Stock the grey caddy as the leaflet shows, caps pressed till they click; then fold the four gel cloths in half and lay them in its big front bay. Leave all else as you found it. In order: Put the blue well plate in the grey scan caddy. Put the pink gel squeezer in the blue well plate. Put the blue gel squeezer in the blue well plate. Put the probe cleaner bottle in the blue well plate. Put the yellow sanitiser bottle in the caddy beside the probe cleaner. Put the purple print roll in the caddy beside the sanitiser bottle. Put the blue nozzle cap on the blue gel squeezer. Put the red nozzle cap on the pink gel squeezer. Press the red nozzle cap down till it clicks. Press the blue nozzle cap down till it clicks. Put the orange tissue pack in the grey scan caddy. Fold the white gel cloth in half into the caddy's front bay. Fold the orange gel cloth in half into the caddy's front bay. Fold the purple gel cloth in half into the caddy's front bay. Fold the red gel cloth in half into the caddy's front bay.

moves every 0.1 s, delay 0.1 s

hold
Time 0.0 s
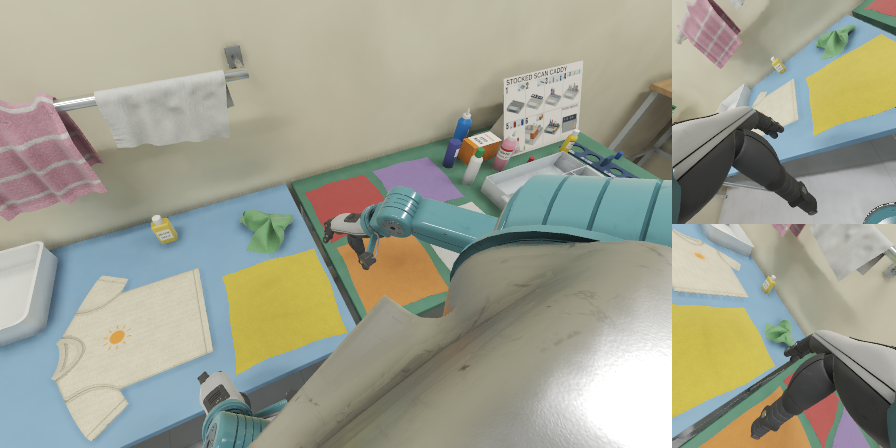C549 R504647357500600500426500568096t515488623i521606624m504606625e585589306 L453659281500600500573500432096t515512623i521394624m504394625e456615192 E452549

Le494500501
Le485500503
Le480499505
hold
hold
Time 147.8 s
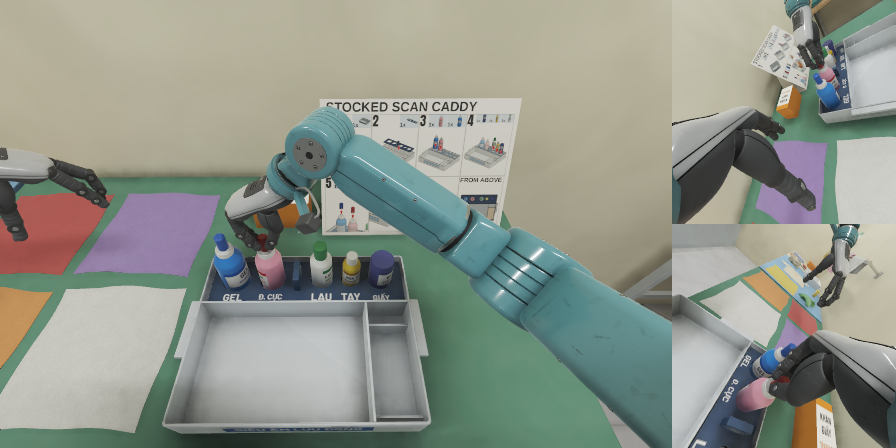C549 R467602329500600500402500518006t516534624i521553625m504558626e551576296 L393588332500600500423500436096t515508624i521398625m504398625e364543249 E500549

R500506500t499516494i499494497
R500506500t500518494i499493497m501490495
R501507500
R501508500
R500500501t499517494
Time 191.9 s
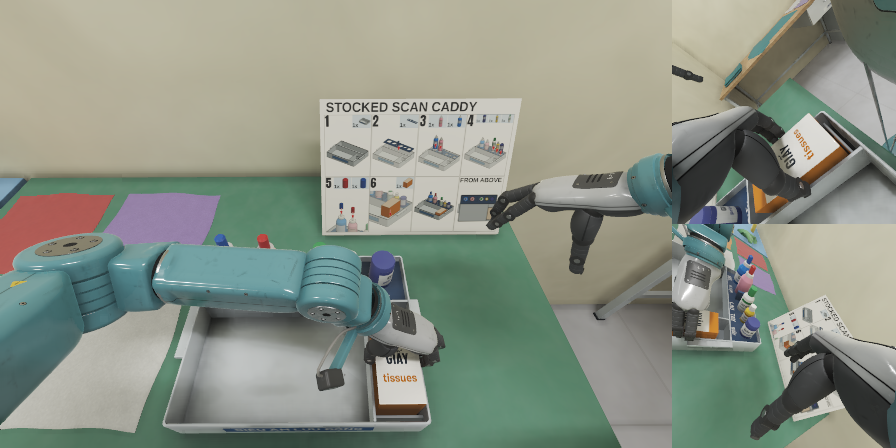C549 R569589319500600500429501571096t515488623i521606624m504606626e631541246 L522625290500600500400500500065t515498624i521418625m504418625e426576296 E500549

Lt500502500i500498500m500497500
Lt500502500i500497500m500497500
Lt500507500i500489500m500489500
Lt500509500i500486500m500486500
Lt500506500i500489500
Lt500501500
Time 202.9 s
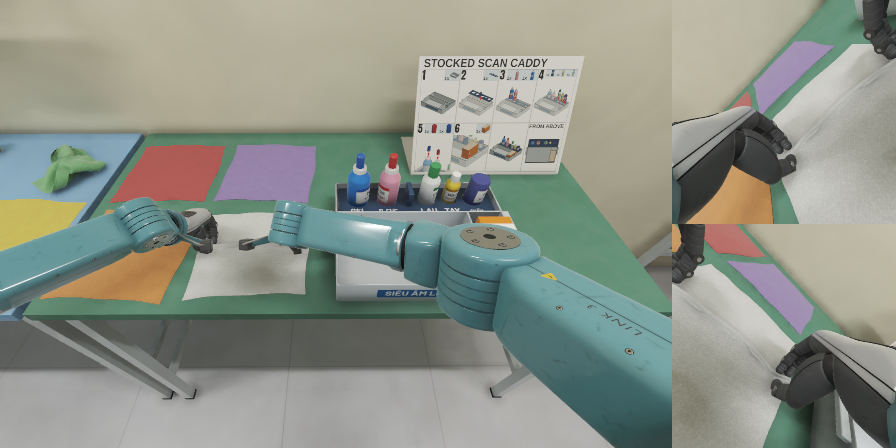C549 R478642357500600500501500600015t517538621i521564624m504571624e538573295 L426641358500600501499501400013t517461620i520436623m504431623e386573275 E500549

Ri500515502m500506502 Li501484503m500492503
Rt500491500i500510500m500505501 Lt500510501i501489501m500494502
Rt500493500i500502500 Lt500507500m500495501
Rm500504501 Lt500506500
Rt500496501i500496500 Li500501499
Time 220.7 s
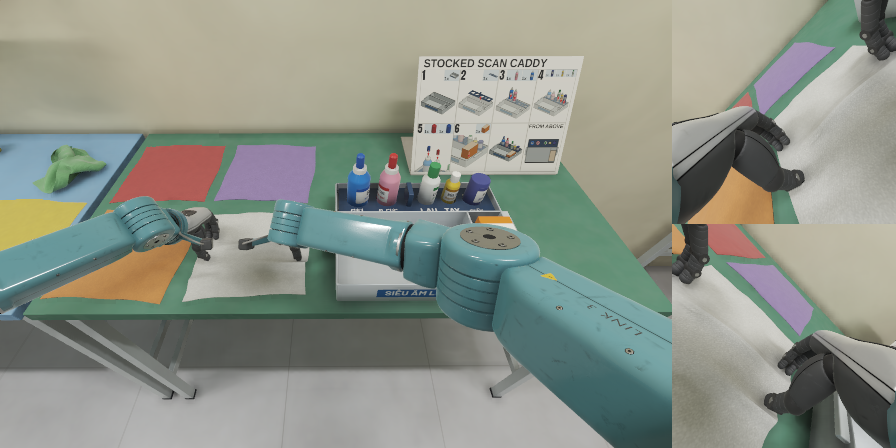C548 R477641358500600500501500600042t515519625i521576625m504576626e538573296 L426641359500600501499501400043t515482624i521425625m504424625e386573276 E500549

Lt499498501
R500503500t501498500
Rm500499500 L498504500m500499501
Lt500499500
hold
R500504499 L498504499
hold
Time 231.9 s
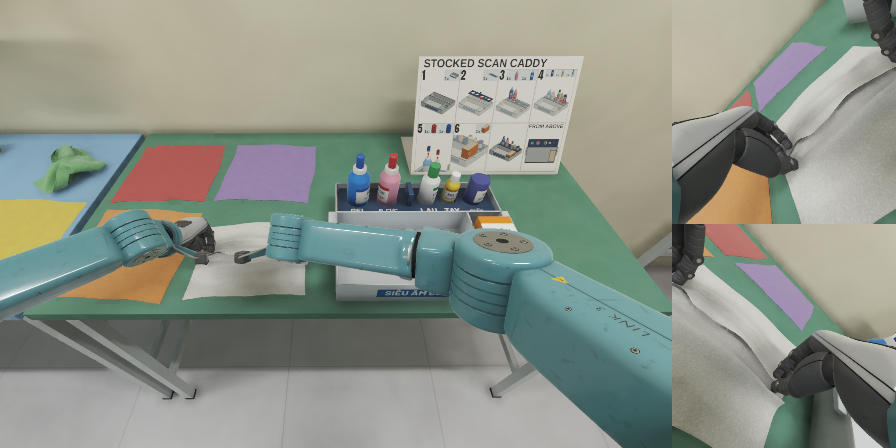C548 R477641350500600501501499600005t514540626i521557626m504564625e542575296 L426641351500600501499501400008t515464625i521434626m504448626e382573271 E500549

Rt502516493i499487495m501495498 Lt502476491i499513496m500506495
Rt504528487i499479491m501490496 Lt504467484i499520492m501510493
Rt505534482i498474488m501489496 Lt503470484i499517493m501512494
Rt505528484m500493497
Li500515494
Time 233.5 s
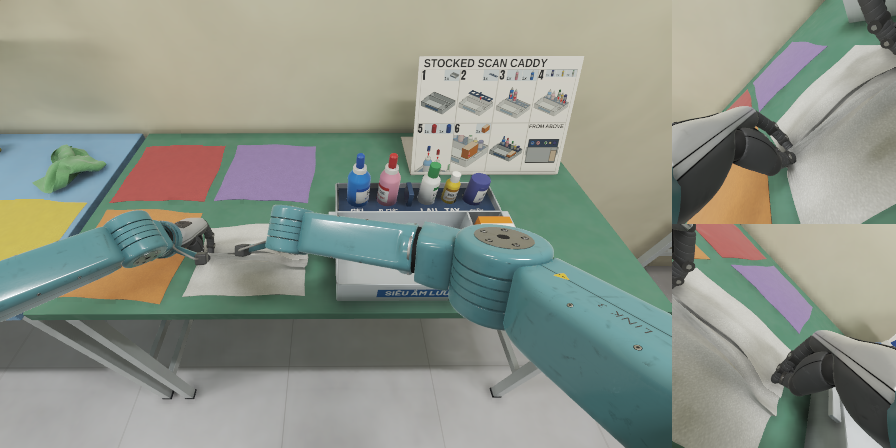C549 R478639353500600500501500600000t512553620i521546623m504558623e542574296 L426641351500600501499501400000t517456623i522441624m502451624e382573271 E500549

R499500524
R499504520t505516492i499489495m500495499
R499508515t504508496i500494498m500498500
R500509509t504501499i503498500m500501501
R500508504t505494501i505503502m500503501
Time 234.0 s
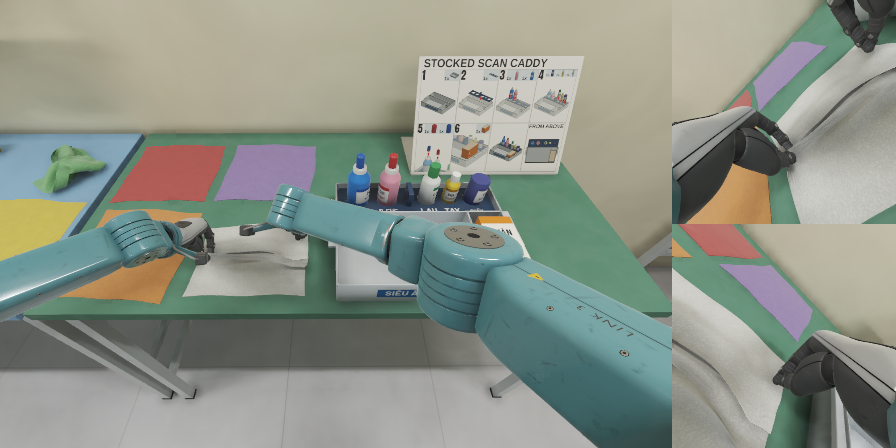C549 R477640364500600499501501600000t510552621i520547624m503560624e532571294 L426641351500600501499501400000t517456623i522441624m502451624e382573271 E500549

R500505501t502494501i501504502
Rt502499500i500501500m500501500
Rt504513495i499493496m500496499
Rt506524488i498486492m501492497
Rt503492504i500501501m500499502
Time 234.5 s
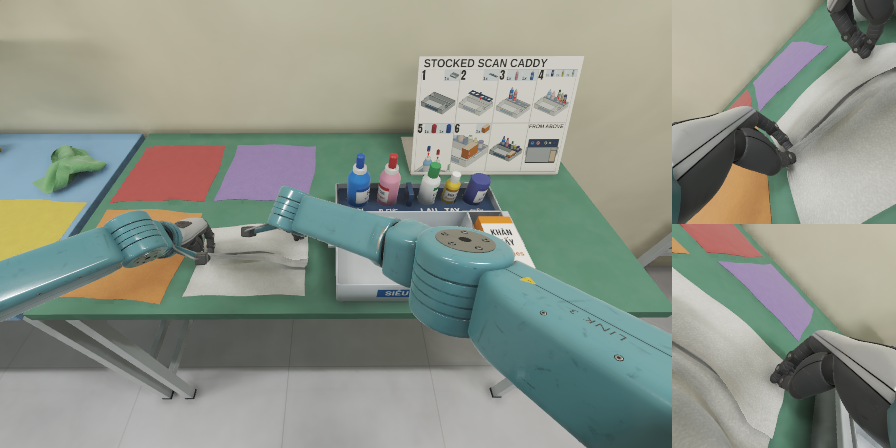C549 R477642364500600500501500600000t512554619i521544623m503560624e530571293 L426641351500600501499501400000t517456623i522441624m502451624e382573271 E500549

Rt503491505i500503502m500498501
Rm500497501
Rt504497503i500501500m501495500
Rm501495500
Rt504498502m501494499
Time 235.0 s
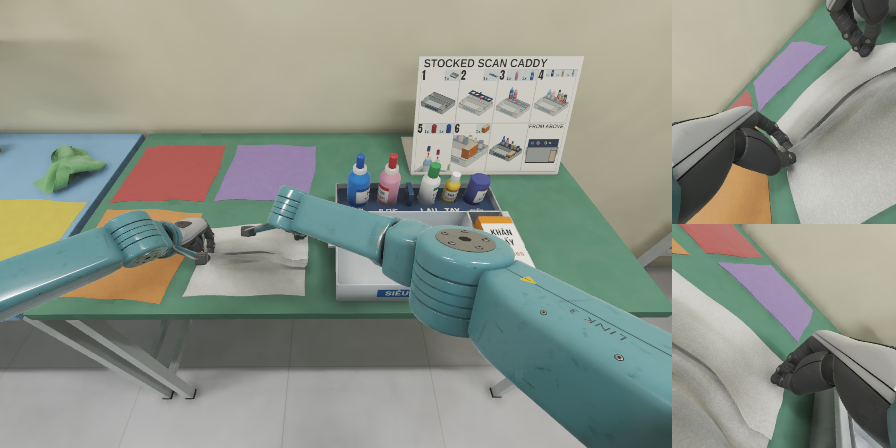C549 R477641365500600500501500600000t511550622i521546624m504558626e530571293 L426641351500600501499501400000t517456623i522441624m502451624e382573271 E500549

R499503499t505503498i499497499m500495498
R499503501t506515492i498489495m501491496
R499502504t508525485i497481490m501487493
R499501507m501488494
R499501508i498484491
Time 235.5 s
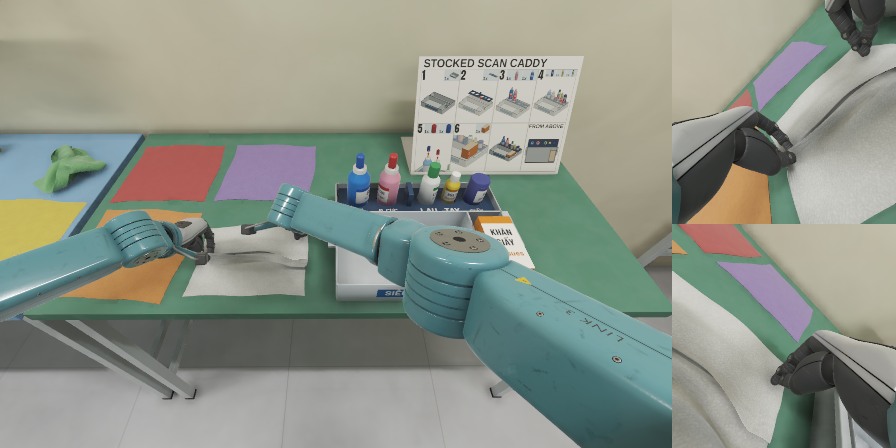C548 R477641366500600500501500600000t512552621i521543623m504556625e528570293 L426641351500600501499501400000t517456623i522441624m502451624e382573271 E500549

R500501506t507523487
hold
hold
hold
R500501502501499500500
R500501505503496500500
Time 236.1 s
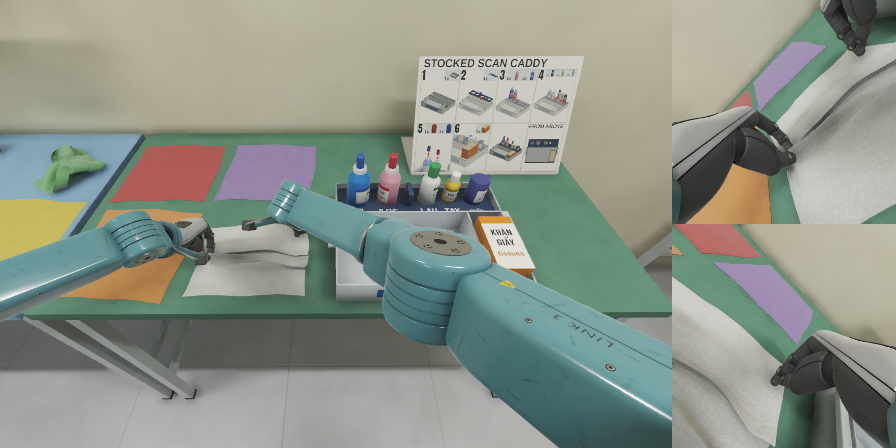C549 R477641368500600500501500600000t511552621i520543623m504556625e522568291 L426641351500600501499501400000t517456623i522441624m502451624e382573271 E500549

R500502507505493500500
R500502507506492501500
R499501507506492501500
R500501507505492501500
R500501507505492501500
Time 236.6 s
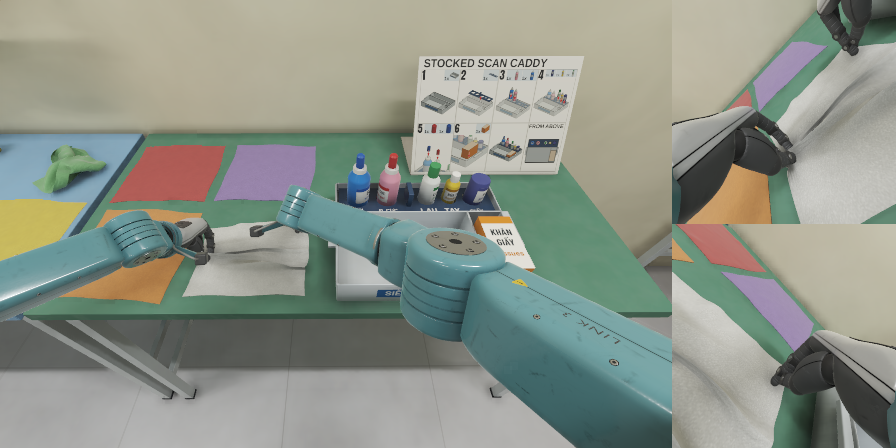C549 R477641371499600509489491599000t511552621i520543623m504556625e527571292 L426641351500600501499501400000t517456623i522441624m502451624e382573271 E500549

R500501508506492501500
R499501508506492501500
R499500507505492501500
R500500507505492502500
R500500508506492502500
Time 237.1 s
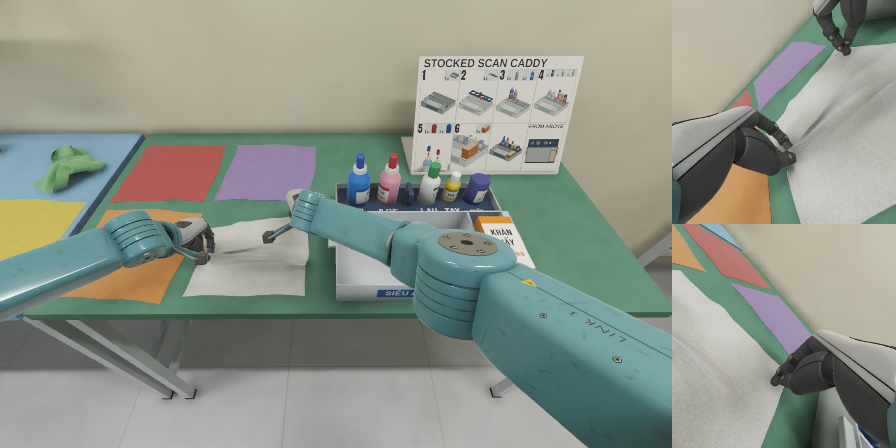C549 R476641375495598518475481595000t511552621i520543623m504557626e531572293 L426641351500600501499501400000t517456623i522441624m502451624e382573271 E500549

R500501506505494501500
hold
R500500501
Rt506517491i499490495m500491496 Lt502472485
Rt505510495i500495498m500494497
Rt504506497i501498499m500496498
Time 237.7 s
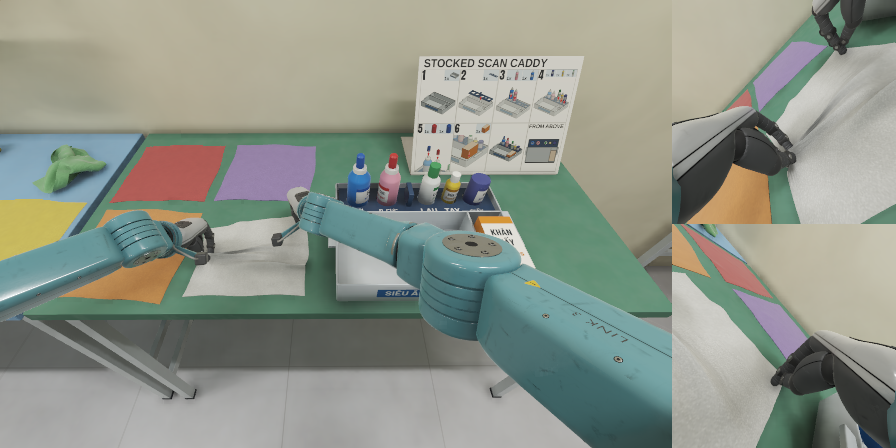C549 R476641377492597523469476592000t511552621i520544623m503557626e532573293 L426641351500600501499501400000t517456623i522441624m502451624e382573271 E500549

R499496500t503502499i502499500m500497499
R499492498t501495501i501504502m500497500
R500488494499501500500t501484502i502512503m500503500
R501487489497503500500t501490502i501508503m500499500
R501490485495506499500t501487502i501512502m500504500
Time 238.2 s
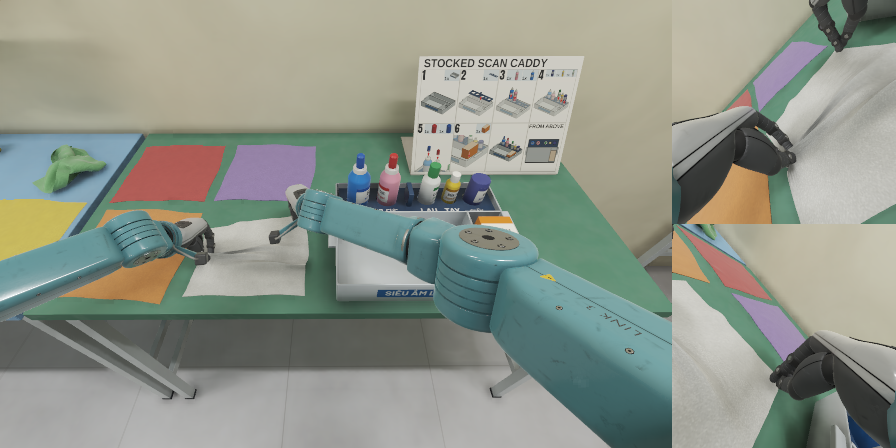C549 R476637375493597522470477592000t512544622i523549625m503557626e537573295 L426641351500600501499501400000t517456623i522441624m502451624e382573271 E500549

R500495482494509499500t501496501i499506500m501500500
R500498480494510499500t501492501i499509500m501505500
R500500480494510499500t501497501i499503500m501501500
R500500480493511499500t501493501i499507500m500506500
R500499480493511499500t501498500i499501499m500501499
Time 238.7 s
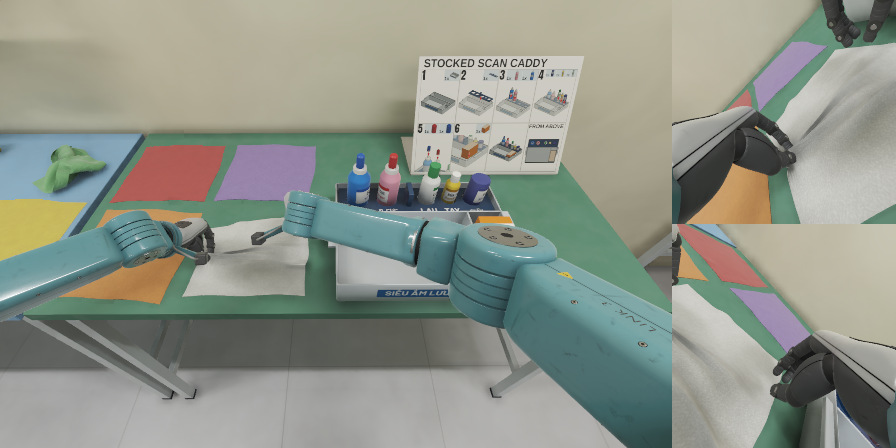C549 R477635365497599513485487598012t513533624i523560626m504561626e542573296 L426641351500600501499501400000t517456623i522441624m502451624e382573271 E500549

R500501481494510499500t501494500i499506500m500506500
R500504482494509498500t501499500i499501500m500501500e495500499
R500508487496506499500t501494501i499506500m500506500e495500499
R500511493498503499500t501490500i499510499m500509499
R500511497m500509500
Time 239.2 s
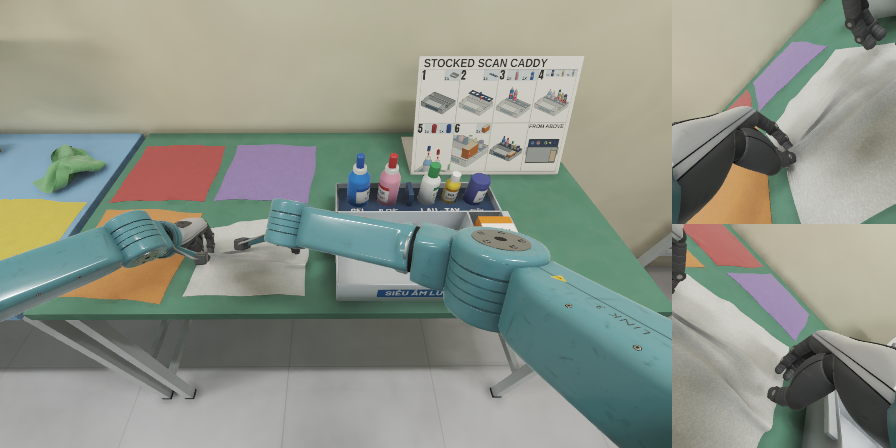C549 R477637356500600504500496600025t515527625i521567626m504567625e541574296 L426641351500600501499501400000t517456623i522440624m502451624e382573271 E500549

R500509499
Rt500498500
hold
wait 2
R500501501
R500502501
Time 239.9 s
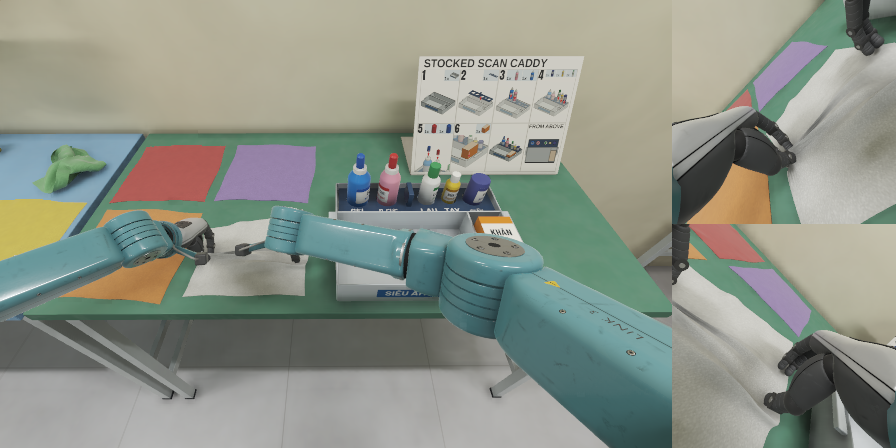C549 R477640356500600504501496600040t515519624i521575625m504574626e539575294 L426641351500600501499501400000t517456623i522440624m502451624e382573271 E500549

R499503500
R499504500
R500504500
R501504500
hold
hold
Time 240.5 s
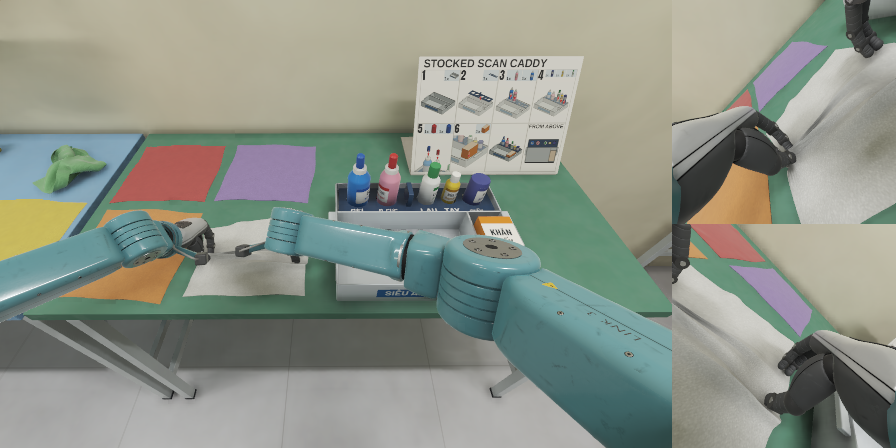C548 R477641356500600503501497600040t515519624i521575625m504574626e539576294 L426641351500600501499501400000t517456623i522440624m502451624e382573271 E500549

hold
hold
R501504500500500500500
R500504501498500500500
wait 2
Rt501500501
Rm501500500
R501504500
R501504500t502500500
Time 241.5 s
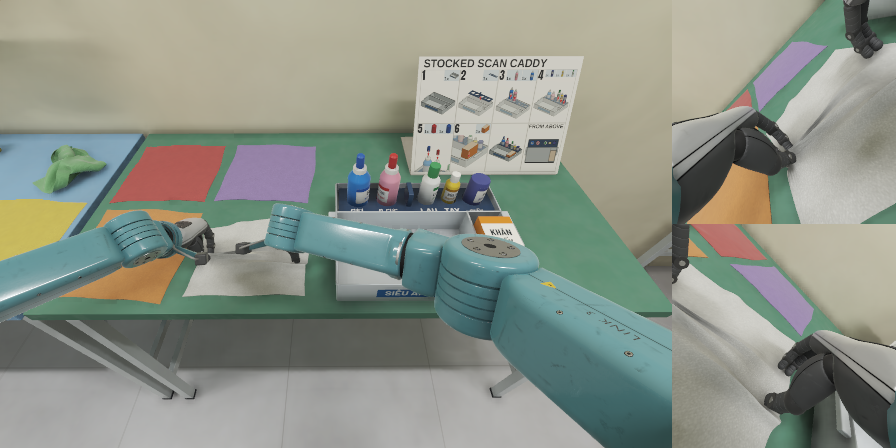C548 R476641356500600501501499600040t514519625i521575625m504574625e538575294 L426641351500600501499501400000t517456623i522440624m502451624e382573271 E500549

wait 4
Rt501505500i500496500m500495500
hold
Rt500505500i500496500m500495500
Rt501506500i500496501m500495500
Rt501501500m500495500
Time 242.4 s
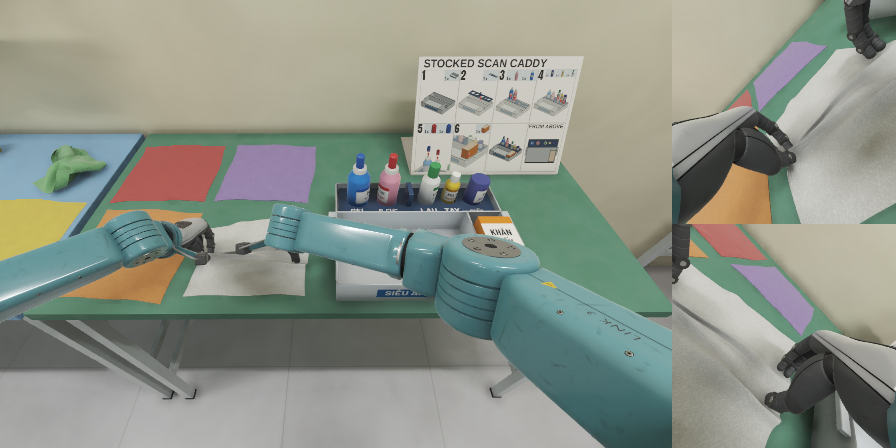C548 R476641356500600501500499600035t514520625i521571625m505570626e538575294 L426641351500600501499501400000t517455623i522440624m502451624e382573271 E500549

Ri500495500m500494500
Ri500493500m499494500
Ri500493500m499494500
Ri500493500m500494500
Ri500493499m500494499
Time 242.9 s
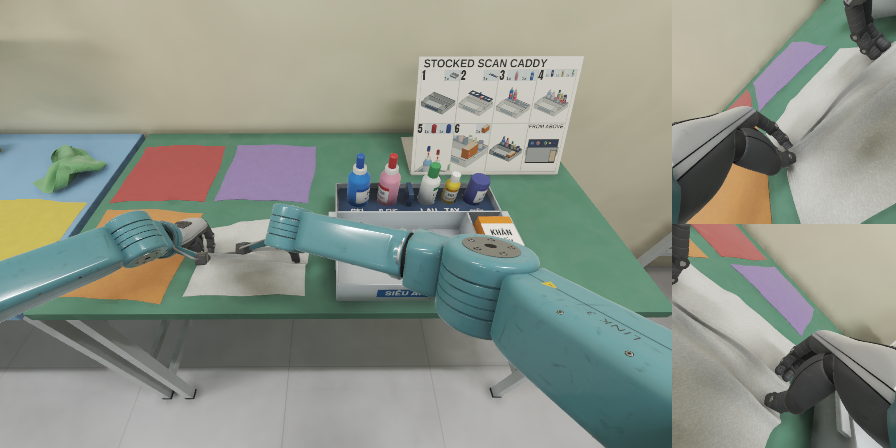C548 R477641356500600501500499600028t514520625i521563626m504563626e538575294 L426641351500600501499501400000t517455623i522440624m502451624e382573271 E500549

Ri500493499m500496499
Ri500494499m500499499
Ri500495500
Ri500496500
Ri500496500
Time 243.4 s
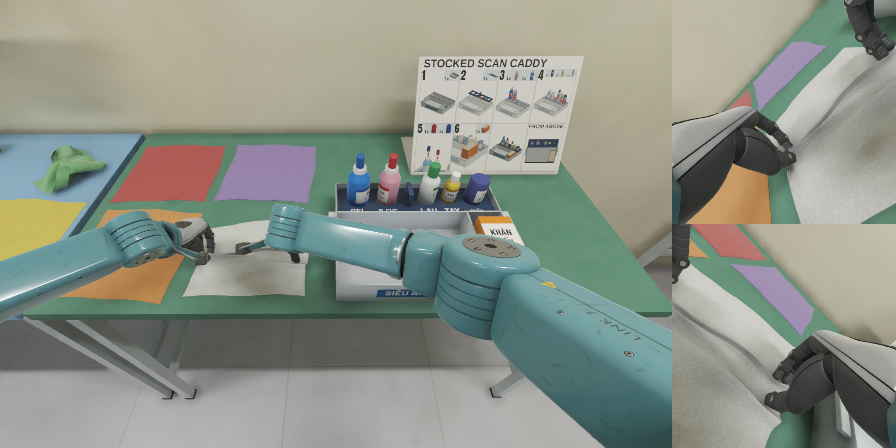C548 R476641356500600501500499600021t514520625i521553625m504559625e538575294 L426641351500600501499501400000t517455623i522440624m502451624e382573271 E500549

Ri500495499
Rt501509499i500497499m500499500
Rt502522495i499490496m500494498
Rt503534490i498484492m501490496
Rt504536487i498482490m501489495
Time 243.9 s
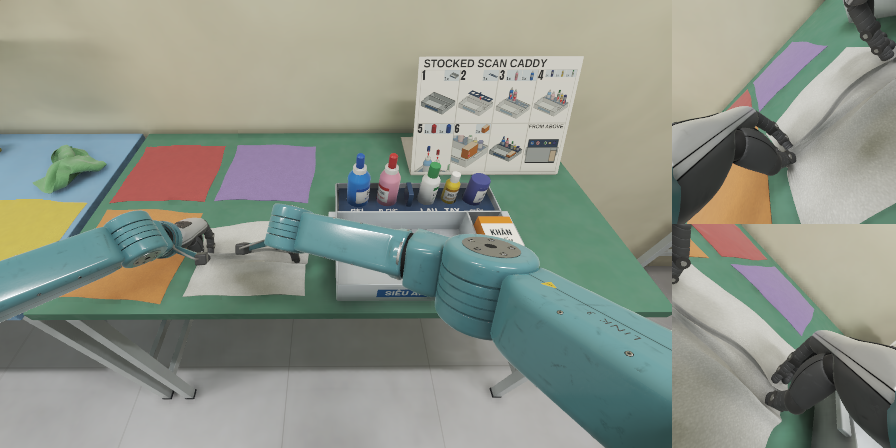C548 R476641355500600501500499600012t514524624i520546624m504557625e538575294 L426641351500600501499501400000t517455623i522440624m502451624e382573271 E500549

hold
Rt504529488i497482490m500495498
Rt505530488i497481490m500493498
Ri497480489
Rt505531487m500491497
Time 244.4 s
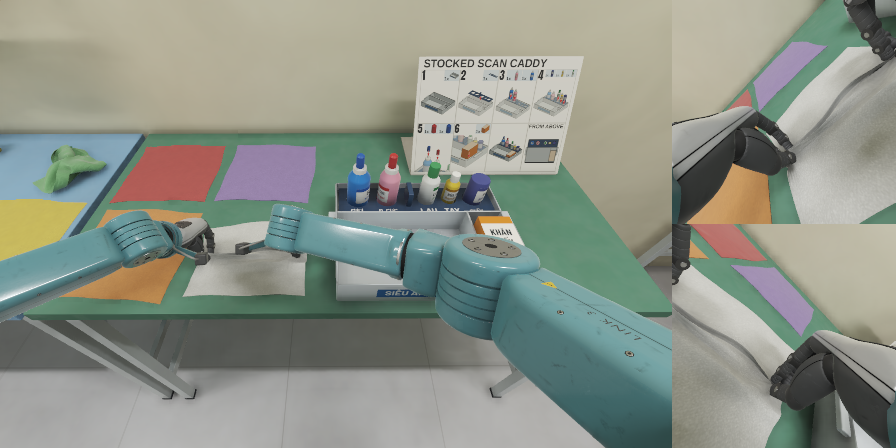C548 R476641356500600502500498600000t514533623i521545624m505551623e538575294 L426641351500600501499501400000t517455623i522440624m502451624e382573271 E500549

Rt505532486
Rt505533486m501491496
hold
Rm501491496
R501504501
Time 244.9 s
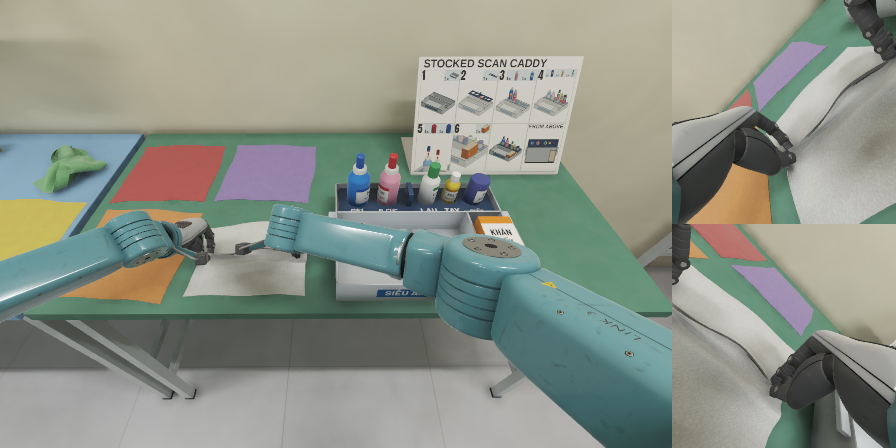C548 R476641356500600502500498600000t514532624i521544624m505550624e538575294 L426641351500600501499501400000t517455623i522440624m502451624e382573271 E500549

R501500501499501500500 L500498501
R501495500 L500492501
R501488499t505534485 L500485502t502472485
R501481498m501490495 L500480501499500500500
R501477498499500500500 L500478500
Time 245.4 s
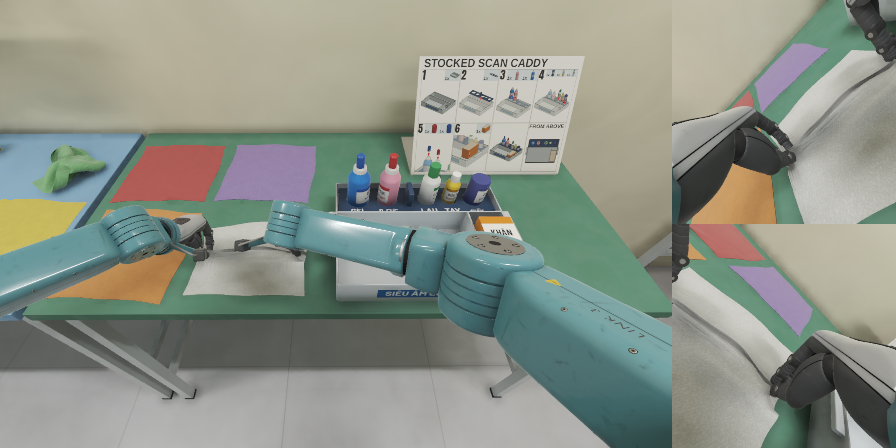C549 R477638355500600501501499600000t514533624i521544623m504550624e540575295 L426638351500600501499501400000t517455623i522440624m502452624e381572271 E500549

R501478498 L500478500i498517493
R500478498 L500478500
R500478497 L501477500
R501478497500501500500e506486508 L500478499499500500500
R501478497e506481510 L501478498
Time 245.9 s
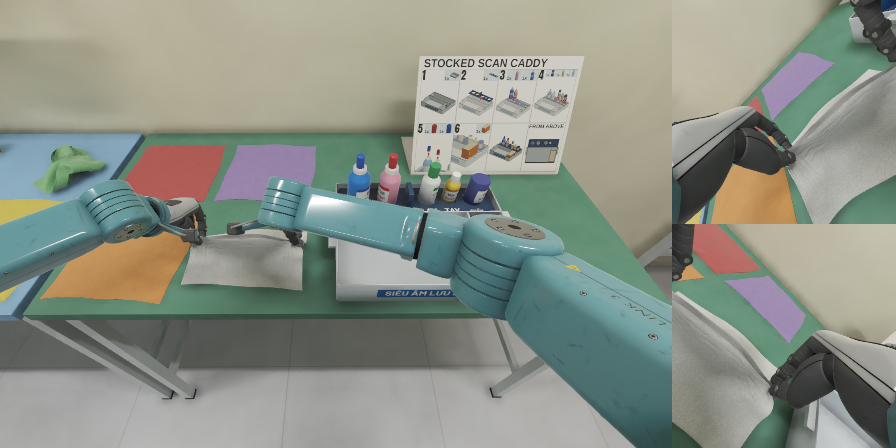C549 R477626354500600500501500600000t514533624i521544624m508550625e543571298 L426626351500600500499500400000t517455623i520440624m502452624e379567271 E500549

R502479496e506483508 L502478497
R503479495 L502479496
R505480494 L504479495
R506481493 L506480493
R508482492 L508481492
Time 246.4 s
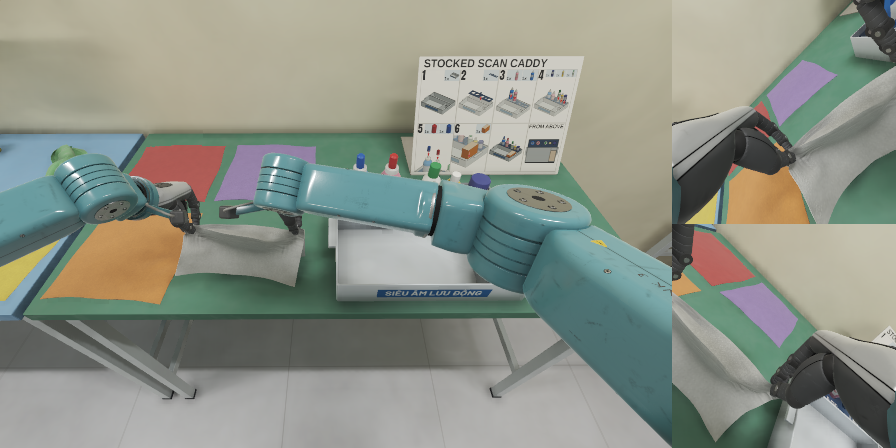C549 R479614351500600500502500600000t514533624i521544624m508550625e548563302 L428614349500600500499500400000t517455623i520440624m502452624e377562271 E500549

R510482491 L510483490
R511483490 L511484489
R512485489 L511485489
R512486488 L512486489
R512486488 L512486489
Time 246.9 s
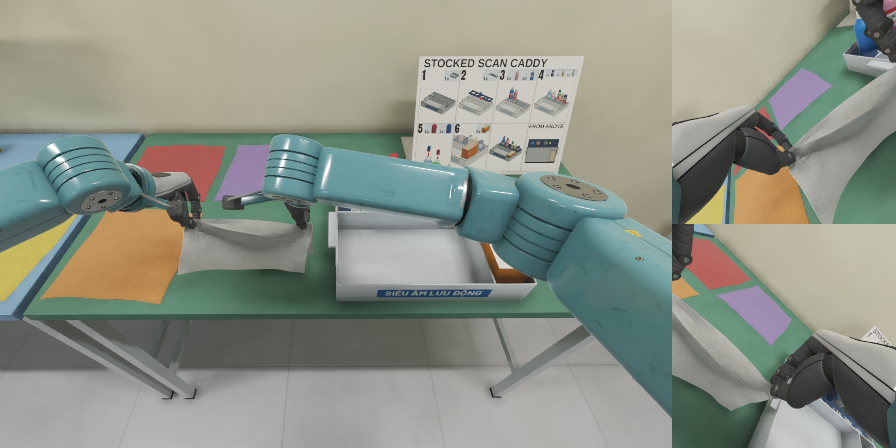C549 R483606346500600500502500600000t514533624i521544624m508550625e555561303 L433605344500600500499500400000t517455623i520440624m502452624e377560271 E500549

R511488490 L511487490e500494504
R510490492e510493502 L510489491
R507492493 L507493493
R504495495 L505495496
R502498497 L502497498
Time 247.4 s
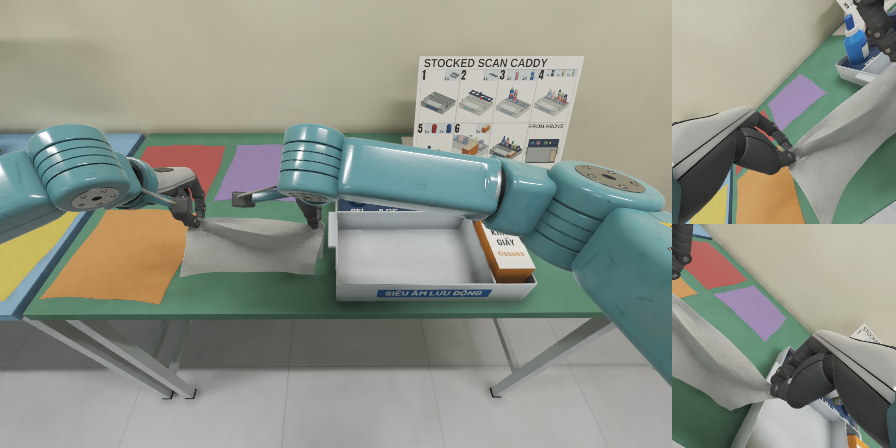C549 R489600341500600500502500600000t514533624i521544624m508550625e561558303 L438599339500600500499500400000t517455623i520440624m502452624e377558273 E500549

R501499500
hold
hold
hold
hold
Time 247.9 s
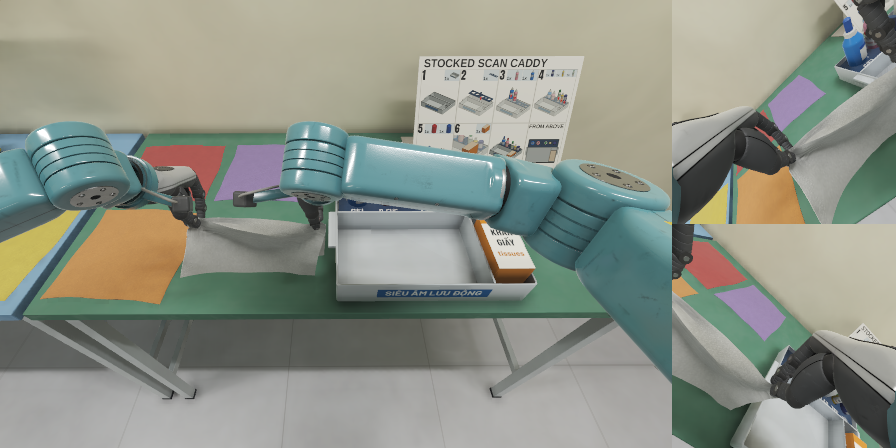C549 R489599341500600500502500600000t514533624i521544624m508550625e561558304 L438598339500600499499499400000t517455623i520440624m502452624e377558273 E500549

hold
hold
hold
hold
hold
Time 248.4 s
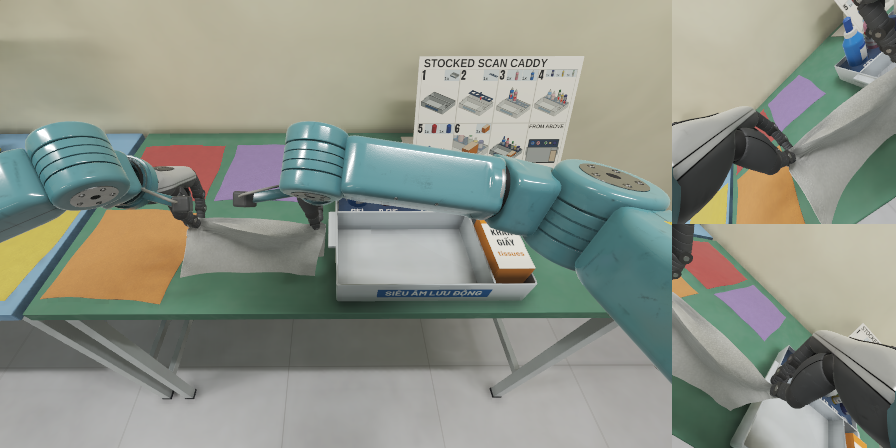C549 R489599341500600500502500600000t514533624i521544624m508550625e561558304 L438598339500600499499499400000t517455623i520440624m502452624e377558273 E500549

hold
hold
hold
hold
hold
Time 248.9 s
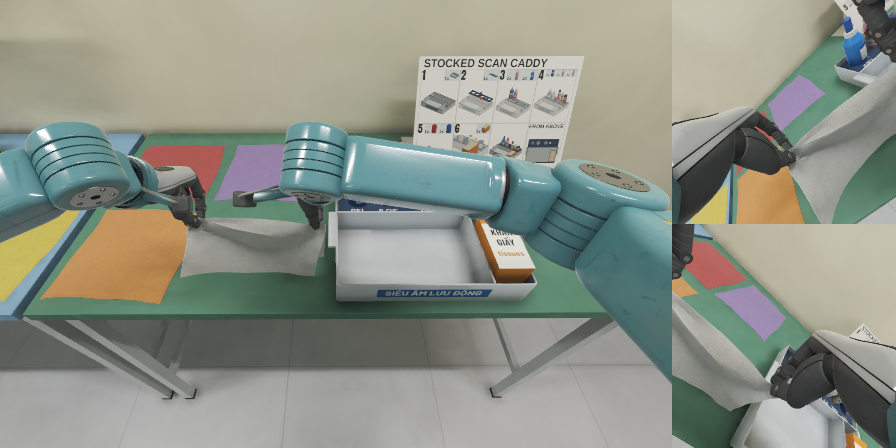C549 R489599341500600500502500600000t514533624i521544624m508550625e561558304 L438598339500600499499499400000t517455623i520440624m502452624e377558273 E500549

hold
hold
hold
R504498495 L504498495
R508496489 L509496489
R513493484 L513494483
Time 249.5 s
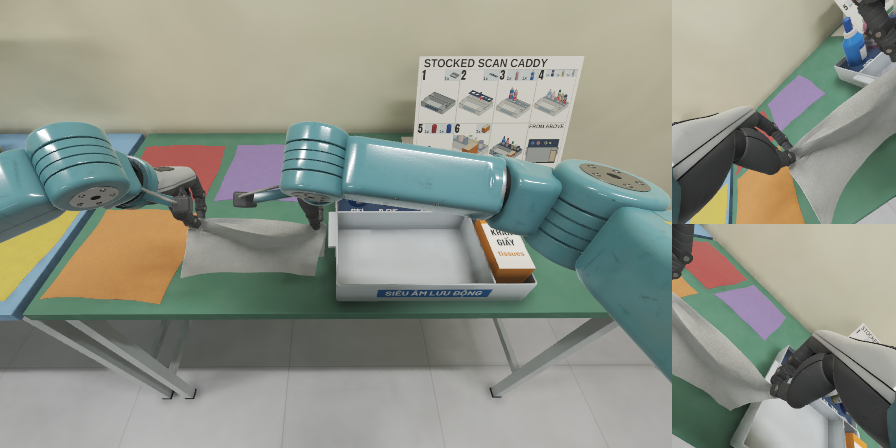C549 R491599339500600500502500600000t514533624i521544624m508550625e563558303 L440598337500600499499499400000t517455623i520440624m502452624e377558273 E500549

R516491480 L516493480
R518491480 L519493480501500500500
R520493482499499500500 L521493482
R523495484 L524495485
R526497487 L526497488
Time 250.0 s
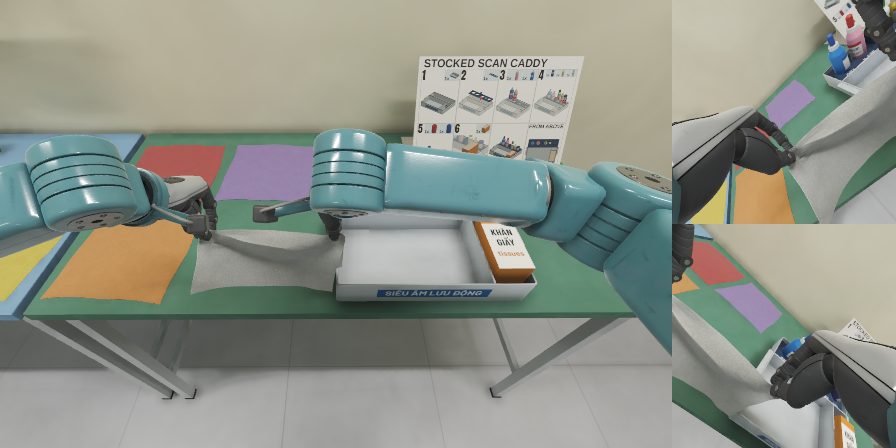C549 R498595331500600500501500600000t514533624i521544624m508550625e571559302 L448595328500600501499501400000t517455623i520440624m502452624e380559276 E500549

R528498491500500499500e526497494 L528498490
R528499493e527496493 L528499493
R528500494 L529500494
R528500494 L529500494
R529500495 L529500495
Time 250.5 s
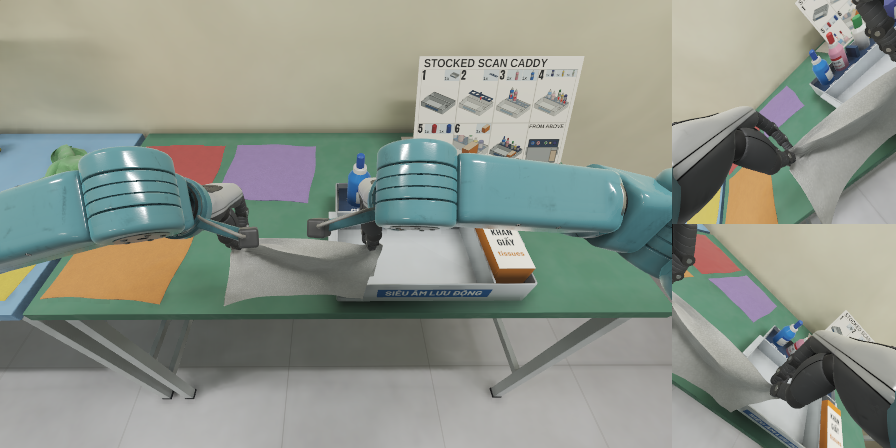C549 R513594325500600500501500600000t514533624i521544624m508550625e585558298 L462594323500600501499501400000t517455623i520440624m502452624e391563286 E500549

R529500495 L528500495e527501518
R529501495 L528501495e526495518
R529501495 L529501495e526490518
R529502496 L529502496e526489516
R529503497 L529504497e526489515
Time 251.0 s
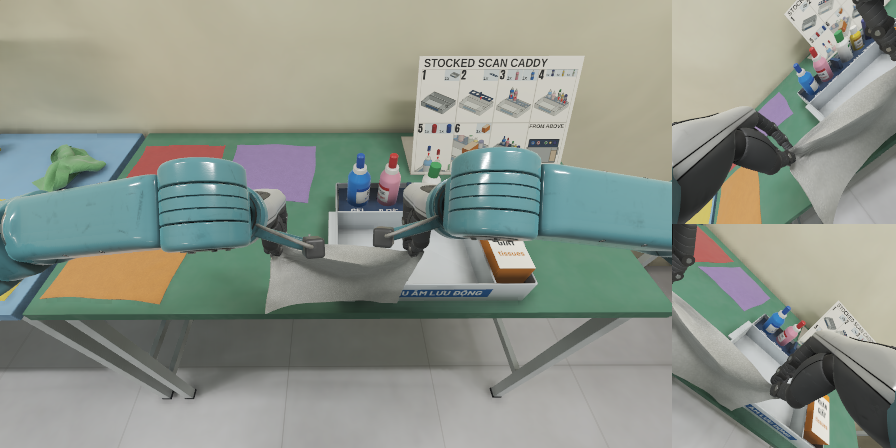C549 R528594322500600500501500600000t514533624i521544624m508550625e600557290 L477594320500600500499500400000t517455623i520440624m502452624e406562296 E500549

R528505498 L528505498e526489514
R528506499 L528505499e526489512
R528506499 L528505499e527495509
R529506499 L529506499e529506505
R529507499 L529507499
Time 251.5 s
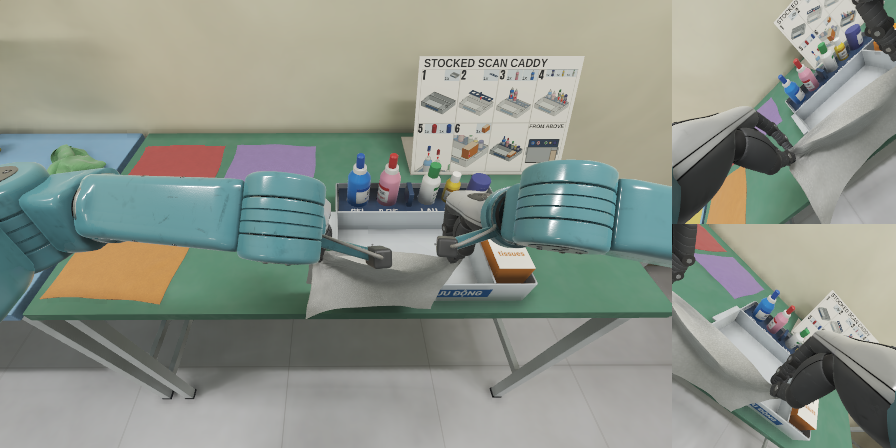C549 R543596321500600500501500600000t514533624i521544624m508550625e614556278 L492596319500600500499500400000t517455623i520440624m502452624e420557303 E500549

R528507500 L528507500
R527509501 L527510500
R525513501 L524513501
R518519503 L517519503
R511524505 L510524505
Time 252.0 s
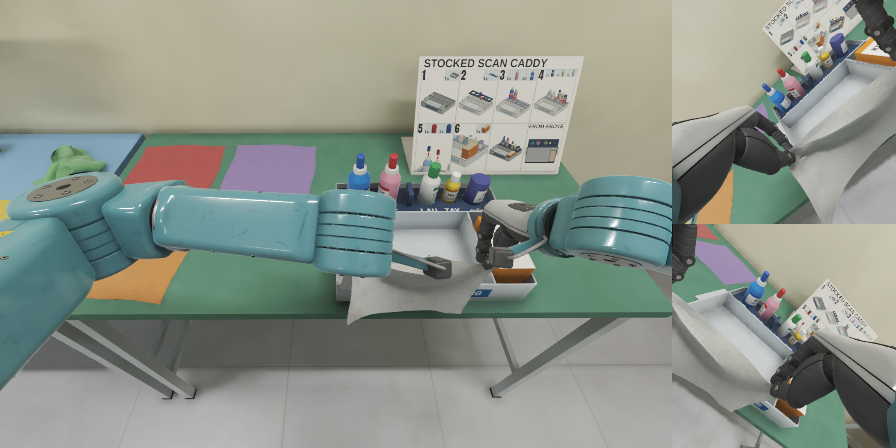C549 R558601321500600500501500600000t514533624i521544624m508550625e624553264 L507601319500600500499500400000t517455623i520440624m502452624e434562304 E500549

R504525511 L504525511
R501523516 L501523517
R500519521 L499519522
R500515524 L499515524e498500500
R500513526e491505514 L500513525e500498501
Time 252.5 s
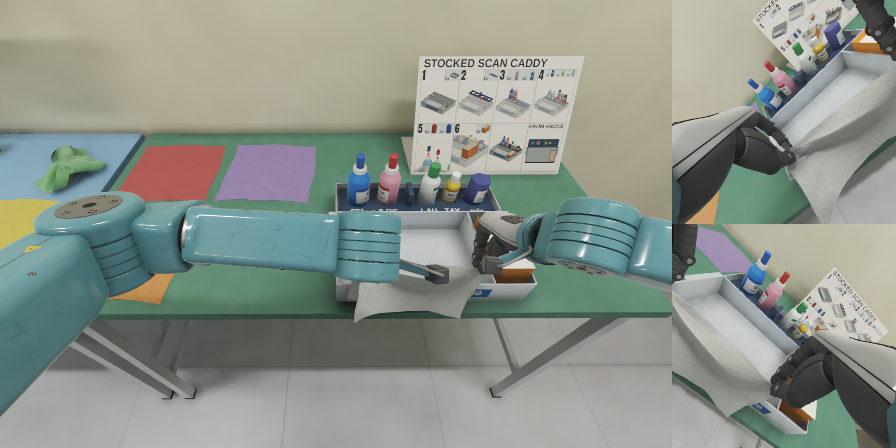C549 R561613328500600499501501600000t514533624i521544624m508550625e623558264 L510613326500600500499500400000t517455623i520440624m502452624e436567302 E500549

R500513526e491504514 L500513526
R500513526 L500513526
R500513526 L500513526
R500514525 L500514525
R500516524 L500515524
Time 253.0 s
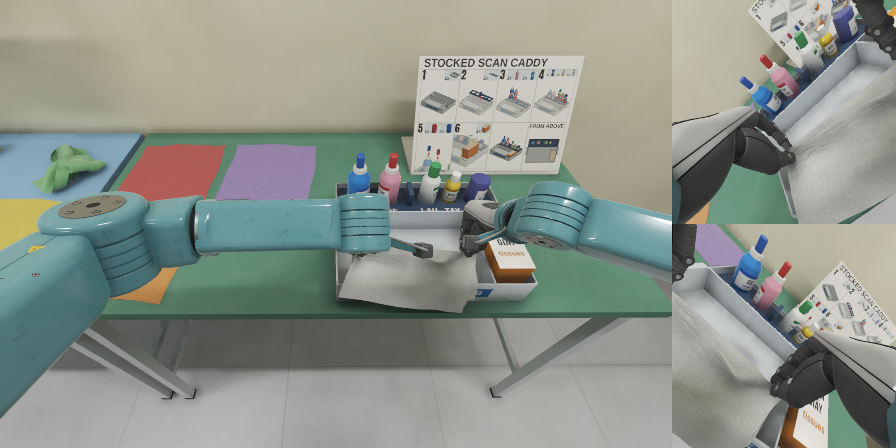C549 R561621343500600499501501600000t514533624i521544624m508550625e616562273 L510621341500600500499500400000t517455623i520440624m502452624e438567302 E500549

R500517524 L500516524
R500517524 L500517524
R501517523 L500518523
R501518521 L501518521
R500517518 L500517518
